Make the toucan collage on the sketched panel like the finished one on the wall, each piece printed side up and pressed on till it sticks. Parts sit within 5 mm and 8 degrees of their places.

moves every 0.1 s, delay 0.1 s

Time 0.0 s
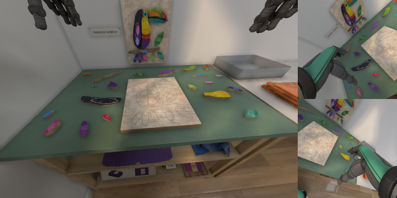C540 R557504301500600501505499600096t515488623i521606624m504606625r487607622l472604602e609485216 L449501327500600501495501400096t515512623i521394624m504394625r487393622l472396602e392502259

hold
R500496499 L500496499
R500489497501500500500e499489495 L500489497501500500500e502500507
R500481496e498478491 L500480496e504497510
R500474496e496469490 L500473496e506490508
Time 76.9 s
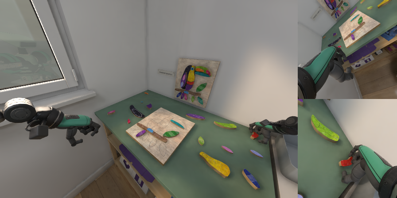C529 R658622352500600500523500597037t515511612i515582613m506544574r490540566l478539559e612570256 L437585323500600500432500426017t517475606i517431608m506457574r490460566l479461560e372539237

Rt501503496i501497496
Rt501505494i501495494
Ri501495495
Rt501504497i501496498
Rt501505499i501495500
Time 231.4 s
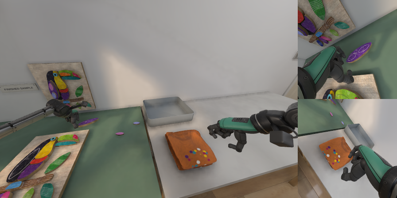C529 R571585316500600500440500580023t517521607i516573607m506543574r490541566l479539559e628538224 L388611376501600499548499412030t516484607i516422608m506457574r490460566l478461560e385553268

L513503529
L510502522
L505500513
hold
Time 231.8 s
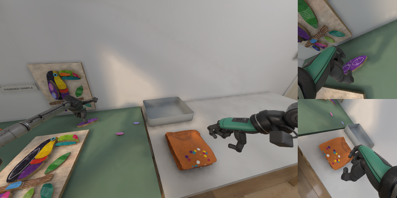C529 R571585316500600500440500580023t517521607i516573607m506543574r490541566l479539559e628538224 L393612387500600499552499415030t516484607i516422608m506457574r490460566l478461560e397555281

hold
hold
hold
hold
L500500500
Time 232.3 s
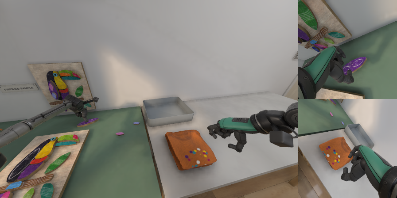C529 R571585316500600500440500580023t517521607i516573607m506543574r490541566l479539559e628538224 L393612388500600500552500415030t516484607i516422608m506457574r490460566l478461560e399555282

L499501500
hold
L500500500
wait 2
L499507497
L499515495
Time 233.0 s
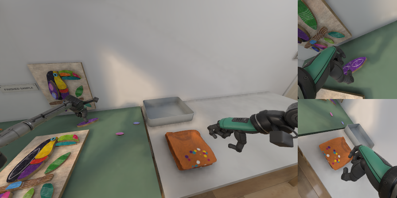C529 R571585316500600500440500580023t517521607i516573607m506543574r490541566l479539559e628538224 L393612388500600500552500415030t516484607i516422608m506457574r490460566l478461560e399556282

L499518496500501500500
L500516499
L500512500
L500508500
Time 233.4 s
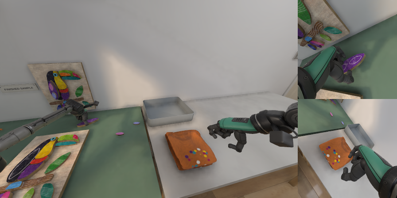C529 R571585316500600500440500580023t517521607i516573607m506543574r490541566l479539559e628538224 L393619387500600500551500414030t516484607i516422608m506457574r490460566l478461560e399558281

L500503500
hold
hold
Lt500494499i500505500
Lt501489499i501511500
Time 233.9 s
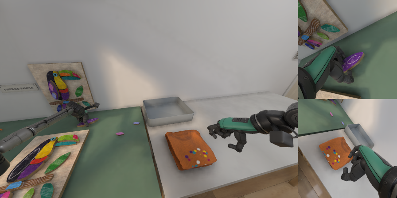C529 R571585316500600500440500580023t517521607i516573607m506543574r490541566l479539559e628538224 L393621387500600500551500414030t516484607i516422608m506457574r490460566l478461560e399559281

Lt500498500i500502500
Lt500498500i500502499m500500497r500499498l501500498
Lt500498499r500500497
Lt500497499i500503499m500500497r500500497l501500497
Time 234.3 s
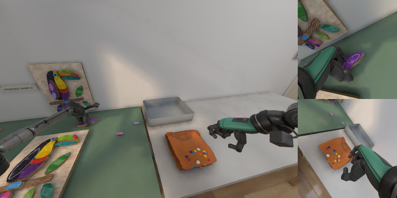C529 R571585316500600500440500580023t517521607i516573607m506543574r490541566l479539559e628538224 L393621387500600500551500414023t516480607i516426608m507457574r490460566l479461559e399559281

Lt500496499i500504499m500500497r500500497
Li501504499m500500497r500500497l500500497
Lm500500497r500500497
Lm500500497r500500497l500500498
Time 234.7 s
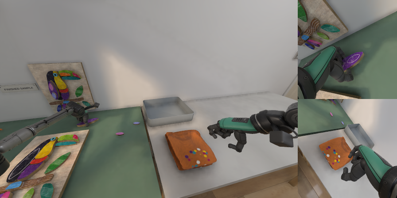C529 R571585316500600500440500580023t517521607i516573607m506543574r490541566l479539559e628538224 L393621387500600500551500414021t516478606i517427607m507457569r490460562l479461556e399559281

L500496500i500504499m500500497r500499498l500499498
L500490500
L498482495500499500500m500499498r499499499
L495476487500498500500
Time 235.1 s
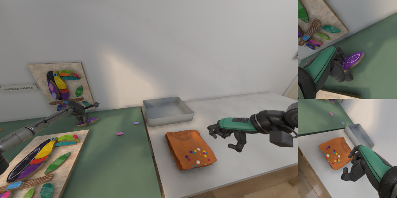C529 R571585316500600500440500580023t517521607i516573607m506543574r490541566l479539559e628538224 L393619387500600500551500414021t516478606i517427607m507457566r491459559l479460553e399558281

L490474476500493500500t501496499r500499499l500499499
L484475463500485500500
L480479453499478500500e471486469
L477482448499473500500
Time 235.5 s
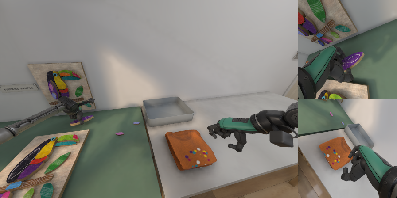C529 R571585316500600500440500580023t517521607i516573607m506543574r490541566l479539559e628538224 L389609378500600501560501420022t517478606i517427607m507456565r490458558l478459552e390555273

L476485446499471500500
L476487444499471500500
L476490443499471499500
L475492443499471499500
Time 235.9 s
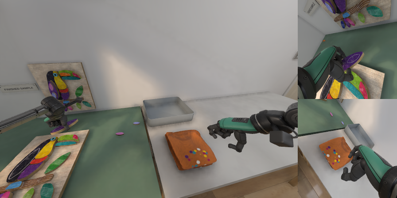C529 R571585316500600500440500580023t517521607i516573607m506543574r490541566l479539559e628538224 L379603356499600501586501449022t517478606i517427607m507456565r490458558l478459552e379550259

L475496443499471500500
L476499444499472500500
L478502449499476500500
L480505455499482500500
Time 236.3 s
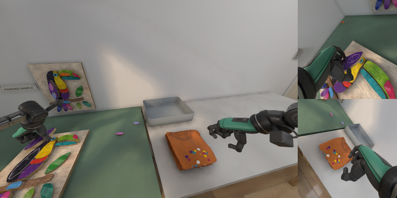C529 R571585316500600500440500580023t517521607i516573607m506543574r490541566l479539559e628538224 L369601333500600501599500488022t517478606i517427607m507456565r490458558l478459552e374545246

L484510465499489500500
L489514476
L494513486
hold
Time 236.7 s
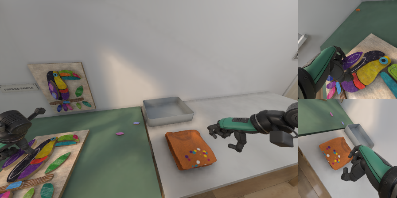C529 R571585316500600500440500580023t517521607i516573607m506543574r490541566l479539559e628538224 L362604318499600501600500505022t517478606i517427607m507456565r490458558l478459552e372541236

hold
hold
hold
L501506501
L502512501500501499500
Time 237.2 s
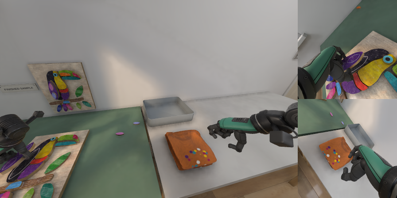C529 R571585316500600500440500580023t517521607i516573607m506543574r490541566l479539559e628538224 L361606317500600500600500505022t517478606i517427607m507456565r490458558l478459552e371540235

L502515501
L500512500
L500510500
L500507499
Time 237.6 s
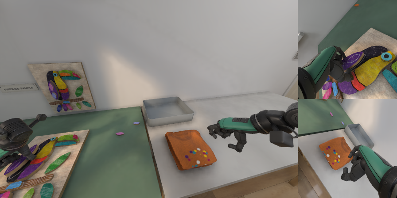C529 R571585316500600500440500580023t517521607i516573607m506543574r490541566l479539559e628538224 L362611317501600500600499504022t517478606i517427607m507456565r490458558l478459552e372541236

L500504499
hold
hold
hold
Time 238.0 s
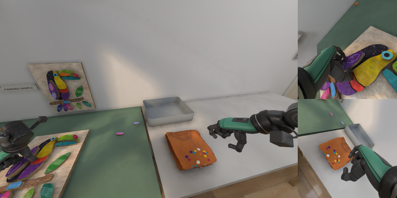C529 R571585316500600500440500580023t517521607i516573607m506543574r490541566l479539559e628538224 L362614317501600500600499504022t517478606i517427607m507456565r490458558l478459552e372542237

Lt500498500i500502500
Lt500499500i500501500
Lt500501500i500499500
Lt500502500i500498500
Lt500503500i500498500
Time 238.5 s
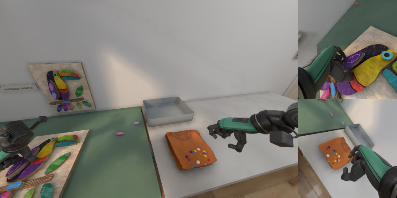C529 R571585316500600500440500580023t517521607i516573607m506543574r490541566l479539559e628538224 L362614317501600500600499504023t517479607i516426608m507456565r490458558l478459552e372542237

Li500497500
Lt500503500m500501503r500500502l500500502
Lm500501506l501502503
Lm500500506r500501506l501502503
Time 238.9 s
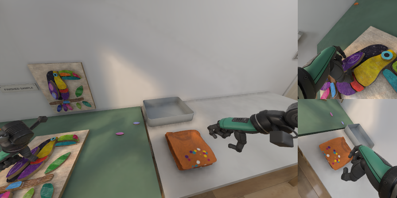C529 R571585316500600500440500580023t517521607i516573607m506543574r490541566l479539559e628538224 L362613317501600500600499504028t517483607i516423608m507456566r490458559l478459553e372542237

Lm500500506l500501502
L500496500t499500500r500501505l500500502
L500489500l500500502
L504487500
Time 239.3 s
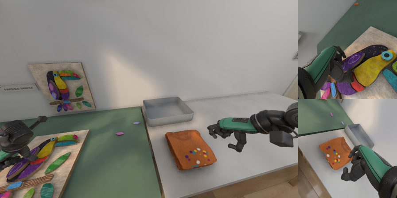C529 R571585316500600500440500580023t517521607i516573607m506543574r490541566l479539559e628538224 L362612317501600500600499504028t516483607i516423608m507457573r491460565l479461557e372542237

L511492500m500500501l500500502
L516498501
L518502501l500500502
L515505501
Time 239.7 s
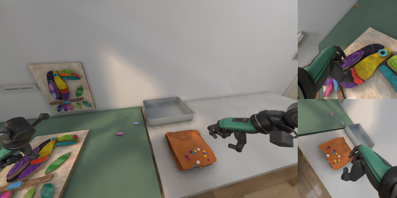C529 R571585316500600500440500580023t517521607i516573607m506543574r490541566l479539559e628538224 L366610317500600500600500504028t516483607i516423608m507457574r491460566l478461559e372541237

L507506500
L501505500
L500504500
L500503500
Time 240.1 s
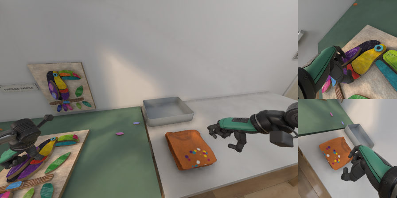C529 R571585316500600500440500580023t517521607i516573607m506543574r490541566l479539559e628538224 L369612318500600500600500504028t516483607i516423607m507457574r491460566l478461560e372542238

L500504500
L500505500i499500501
hold
hold
L501497500t501498500i500502502
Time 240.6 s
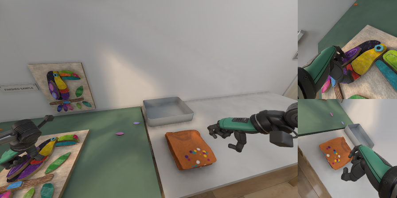C529 R571585316500600500440500580023t517521607i516573607m506543574r490541566l479539559e628538224 L369612318500600501600500504028t516483607i516423606m507457574r491460566l478461560e372543239

L503491501t501495500i500504502
L511486508t501495500i501505500
L523485515500503500500t500496500i501506500
L537488523500509500500
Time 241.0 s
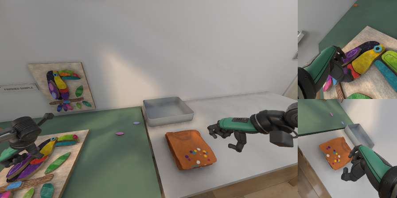C529 R571585316500600500440500580023t517521607i516573607m506543574r490541566l479539559e628538224 L371609319500600500600500504023t517479607i516427608m507457574r491460566l478461560e372543239

L546492529500516500500i500502500e507509527
L551496532500522500500t500499500
L553497534500527500500t501499500
L555499534500529499500t500500499i500502499m500500499l500500499
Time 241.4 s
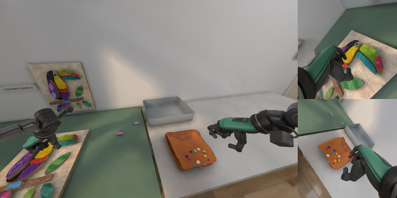C529 R571585316500600500440500580023t517521607i516573607m506543574r490541566l479539559e628538224 L389605329500600500599500484018t516477607i517430608m507457574r491460566l478461560e375546249

L555499534500529499500t500499500i500501500m500499500l501500500
L554500534500528500500
L554501534501528500500i500499500
L554502534501528499500
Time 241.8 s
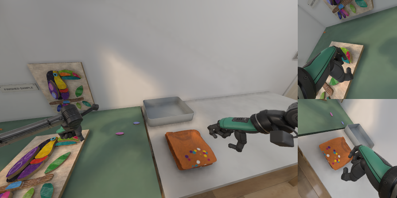C529 R571585316500600500440500580023t517521607i516573607m506543574r490541566l479539559e628538224 L412605343500600499584500445017t517476607i517431608m507456574r491460566l479461560e381551261

L554503533500528499500e521505528
L553503534500527499500m500501500
L554503534501528499500
L554505534501528499500
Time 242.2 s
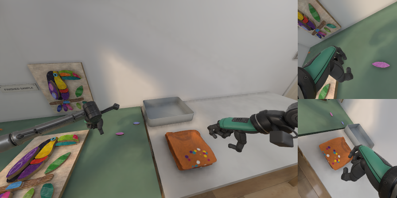C529 R571585316500600500440500580023t517521607i516573607m506543574r490541566l479539559e628538224 L435606358500600499556499417017t517475607i517431607m507456574r491460566l479461560e390555274

L553505534501528499500
L552506533501526499500e532503526
L551507532501523499500e535502525
L546507529501516499500e537503523
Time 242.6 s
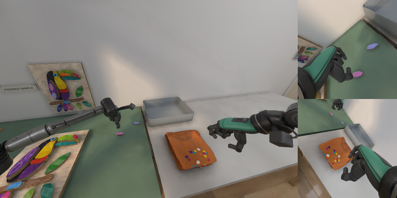C529 R571585316500600500440500580023t517521607i516573607m506543574r490541566l479539559e628538224 L457608371500600499519499402017t517475607i517431607m507457574r491460566l479461560e403557284

L539508525501509499500e537503519
L529510519
L520510514
L510508507
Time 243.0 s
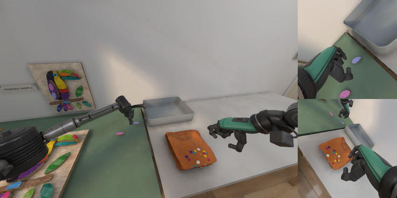C529 R571585316500600500440500580023t517521607i516573607m506543574r490541566l479539559e628538224 L474611381500600499503499400017t517475607i517431607m507457574r491460566l479461560e418558292

hold
hold
hold
hold
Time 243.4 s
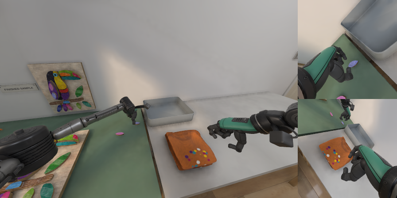C529 R571585316500600500440500580023t517521607i516573607m506543574r490541566l479539559e628538224 L477613383500600500503500400017t517475607i517431607m507457574r491460566l479461560e421559293

L504508502500500501500
L507517504500501501500
L506521503
L501518501
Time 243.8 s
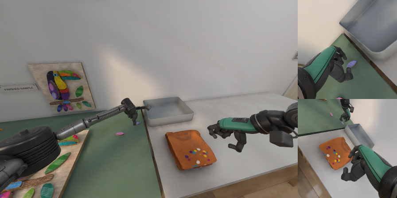C529 R571585316500600500440500580023t517521607i516573607m506543574r490541566l479539559e628538224 L478615384500600500503500400017t517475607i517431607m507457574r491460566l479461560e424560294

L500512500
L500508500
L500504500
hold
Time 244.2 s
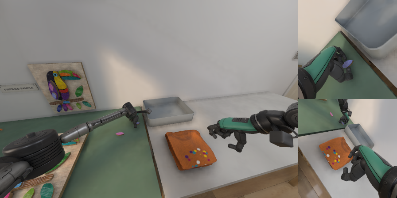C529 R571585316500600500440500580023t517521607i516573607m506543574r490541566l479539559e628538224 L479622384500600500503500400017t517475607i517431607m507457574r491460566l479461560e426563294

hold
Lt501497500i500502501
Lt501495500i500504501
hold
Li500504501
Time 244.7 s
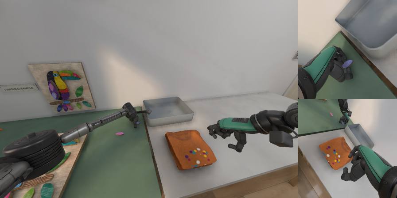C529 R571585316500600500440500580023t517521607i516573607m506543574r490541566l479539559e628538224 L479622385500600500503500400015t517474606i517432607m507457574r491460566l479461560e426563294

Lt500498500i500504501
Li500504501
Lt500498500i500504501
Lt500501500i500501500
